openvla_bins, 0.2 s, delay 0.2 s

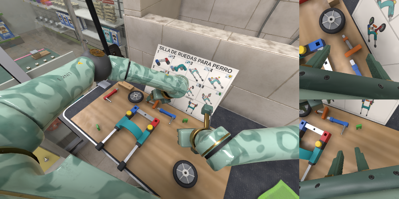R 142 123 469, -2 9 100, 100 -2 2, 28. L 38 -6 660, -33 21 92, 93 -10 35, 88. Base. Head 22 50. Camera 598, 0 -64 -77

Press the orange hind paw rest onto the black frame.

128 128 128 128 128 128 65 129 129 130 137 112 107 204 128 128 128 128 128
